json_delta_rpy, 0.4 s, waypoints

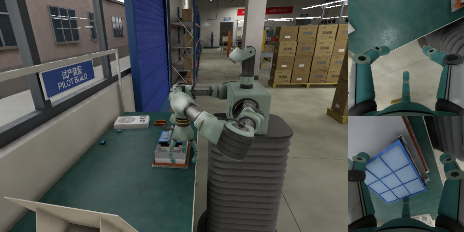R 390 -5 965, 0 0 -100, -50 87 0, 142, tips 0 -87 144, 72 42 146, -74 43 145. L 327 344 1047, -1 0 -100, 6 -100 0, 80, tips 0 48 146, 41 -24 146, -41 -24 146. Base. Camera 254 1142 1545, 13 -92 -36, -99 -12 -3

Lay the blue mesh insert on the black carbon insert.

{"right": {"position": {"x": 0.2, "y": -0.3, "z": -7.4}, "rotation": {"roll": 0.4, "pitch": -0.4, "yaw": 0.5}, "thumb": {"thumb_x": 0.0, "thumb_y": 0.8, "thumb_z": -0.2}, "index": {"index_x": 0.5, "index_y": 0.4, "index_z": -0.5}, "middle": {"middle_x": 1.0, "middle_y": -1.0, "middle_z": 0.6}}, "left": {"position": {"x": 0.0, "y": 0.1, "z": 0.0}, "thumb": {"thumb_x": 0.0, "thumb_y": 0.2, "thumb_z": 0.0}, "index": {"index_x": 0.3, "index_y": -0.3, "index_z": 0.0}, "middle": {"middle_x": -0.7, "middle_y": 0.0, "middle_z": 0.0}}}
